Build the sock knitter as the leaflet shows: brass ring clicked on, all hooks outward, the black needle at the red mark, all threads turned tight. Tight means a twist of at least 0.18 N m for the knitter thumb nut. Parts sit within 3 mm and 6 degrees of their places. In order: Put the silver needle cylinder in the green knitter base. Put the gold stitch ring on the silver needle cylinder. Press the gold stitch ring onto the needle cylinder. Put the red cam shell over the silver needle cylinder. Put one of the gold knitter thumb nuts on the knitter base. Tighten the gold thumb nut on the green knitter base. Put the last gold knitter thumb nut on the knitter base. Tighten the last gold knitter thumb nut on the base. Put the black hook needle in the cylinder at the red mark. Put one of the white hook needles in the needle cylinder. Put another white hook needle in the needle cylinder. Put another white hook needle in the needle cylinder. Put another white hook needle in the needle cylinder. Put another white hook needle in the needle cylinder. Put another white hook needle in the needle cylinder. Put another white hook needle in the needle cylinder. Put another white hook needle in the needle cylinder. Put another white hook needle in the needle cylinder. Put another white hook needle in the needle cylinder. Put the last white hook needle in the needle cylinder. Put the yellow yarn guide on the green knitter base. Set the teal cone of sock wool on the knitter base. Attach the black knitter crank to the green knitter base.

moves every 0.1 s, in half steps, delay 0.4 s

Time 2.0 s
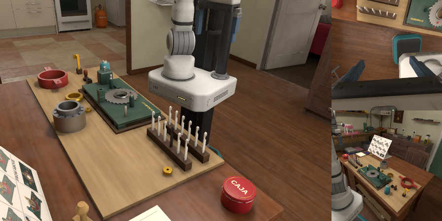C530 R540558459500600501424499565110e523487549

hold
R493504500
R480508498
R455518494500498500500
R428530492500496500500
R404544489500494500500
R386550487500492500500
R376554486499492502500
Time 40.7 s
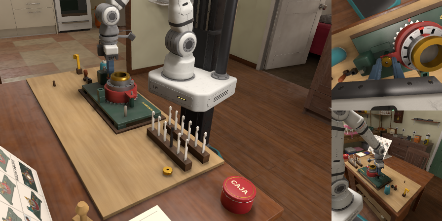C530 R452612504500600501525501403024e506489542

R500500500500628500500
R500500500500628500500
R501500498500628500500
R501500498500628500500
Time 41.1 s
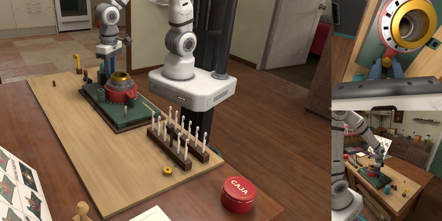C530 R452612504501600501442501418024e506489543

R499500497500628500500
R498500499500628500500
R498500499500628500500
R498500499500628500500
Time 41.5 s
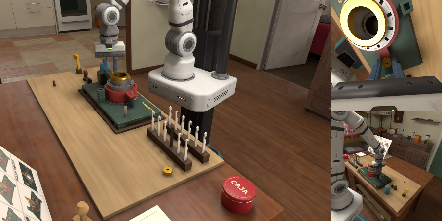C530 R452612504500600501400501495024e506489543

R498500499500626500500
R498500499500626500500
R498500499500628500500
R498500499500628500500
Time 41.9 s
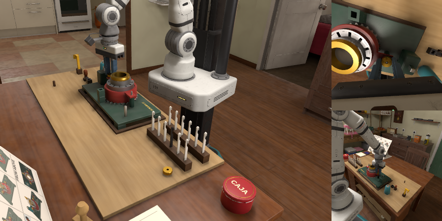C530 R452612504501600500434500575024e506489543

R498500499500628500500
R497500501500628500500
R497500501500628500500
R497500501500628500500
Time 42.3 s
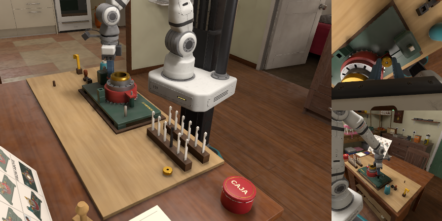C530 R452612504500600500517499599024e506489543

R497500501500628500500
R499500502500628500500
R499500502500626500500
R499500502500626500500
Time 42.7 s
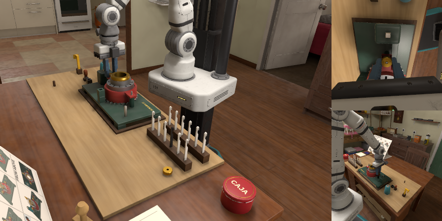C530 R452612504500600501588499548024e506489542

R499500502500620500500
R499500502500578500500
R500500500500532500500
hold
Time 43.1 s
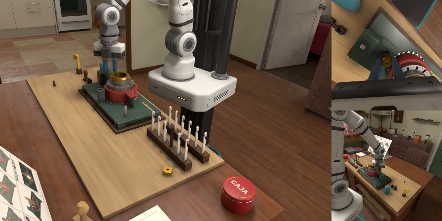C530 R452612504500600500593500462024e506489542

hold
R500500500500500500511
hold
hold
